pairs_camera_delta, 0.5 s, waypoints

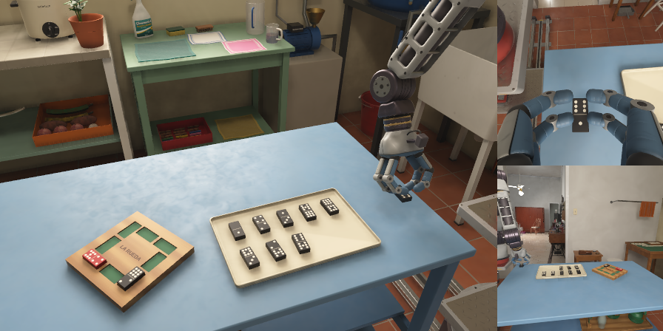R 368 65 904, 15 99 7, -96 17 -23, 16, tips 18 -16 131, 18 16 130, -18 17 131, -18 -18 131. Base. Camera 644, -1 -82 -57

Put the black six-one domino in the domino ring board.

position x=+0 y=+0 z=+0 grip=-1 thumb thumb_x=+0 thumb_y=+1 thumb_z=+0 index index_x=+0 index_y=+0 index_z=+0 middle middle_x=+0 middle_y=-7 middle_z=-3 ring ring_x=+0 ring_y=+7 ring_z=-3 | base forward=+0 left=-99 turn_left=+0.0
